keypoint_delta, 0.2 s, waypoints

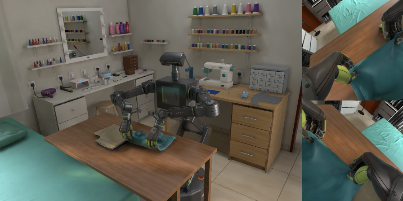R -184 801 1468, 20 98 9, -37 16 -91, 2, tips 18 35 124, 25 53 126, 2 51 126, -13 48 122, -28 49 110. L -36 800 1368, -1 97 23, 68 -16 71, 3, tips 18 -36 124, 22 -56 125, 4 -53 127, -13 -48 122, -28 -49 109. Base. Camera 1644, -2 34 94, 100 5 0

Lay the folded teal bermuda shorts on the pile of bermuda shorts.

R500486503498501494502499502t500530487i495484493m502489495r500499499l500500500 L501486500499501497505499503t501474489i498514494m501511494r500500500l500499500 B500500500
